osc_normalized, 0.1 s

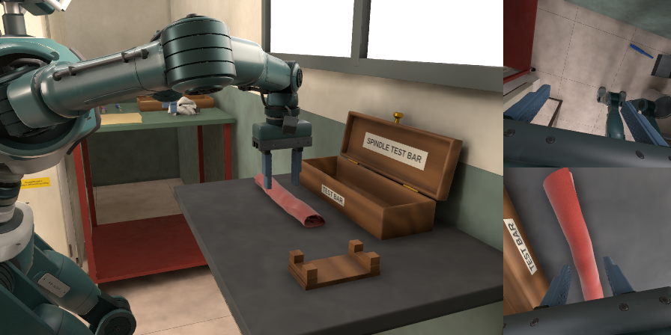R 490 -242 52, 0 0 -100, -100 8 0, 50. L 408 408 122, 0 0 -100, 0 -100 0, 110. Base. Camera 112 -974 328, 37 88 -29, 92 -39 -1

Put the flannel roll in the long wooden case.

[0.000, 0.000, 0.000, 0.000, 0.000, 0.000, 0.10, 0.000, 0.000, 0.000, 0.000, 0.000, 0.000, -1.00, 0.000, 0.000, 0.000]
